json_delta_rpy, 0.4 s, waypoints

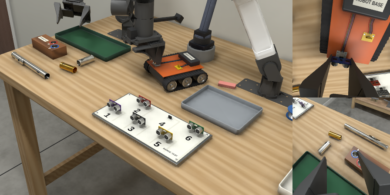R 301 -362 117, 63 43 -65, 65 -75 14, 75. L 232 -18 73, 0 0 -100, 38 93 0, 44. Camera 1038 653 603, -63 -55 -54, -67 74 2

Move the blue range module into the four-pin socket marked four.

{"left": {"position": {"x": -0.1, "y": -0.6, "z": 7.6}, "rotation": {"roll": -0.1, "pitch": 0.1, "yaw": 0.0}, "grip": 0.45}}
